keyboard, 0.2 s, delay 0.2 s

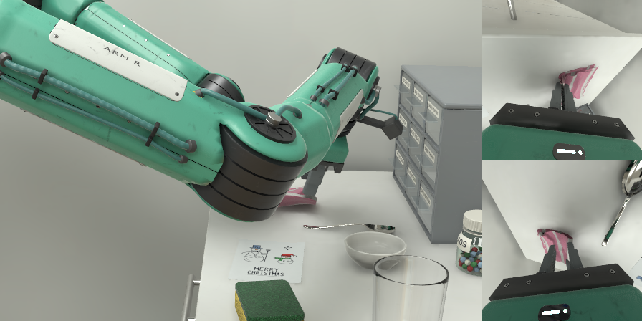R 119 387 1222, -18 88 44, 4 46 -89, 24. L 48 416 1219, 40 81 43, 1 -47 88, 3. Camera 440, 1 28 96, 100 -2 0

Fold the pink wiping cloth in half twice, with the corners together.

R> a15 r1 w17 k2 q5 j5 L> a2 s1 e2 l4 x3
